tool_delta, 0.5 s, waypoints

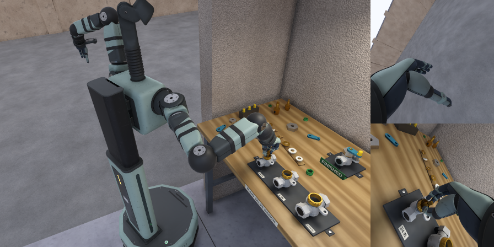R 305 722 765, 0 100 0, 74 0 67, 16, tips 13 24 104, 20 54 105, 5 53 105, -9 34 55. L -648 506 1458, -2 100 2, 42 3 -91, 81, tips 13 10 103, 18 -89 104, 3 -89 105, -11 -90 102. Base. Camera 810, -4 58 81, 100 7 0

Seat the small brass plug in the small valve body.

R500500501500500500491t500505500i500491500m500499500r500500499 L500500500 B501500500
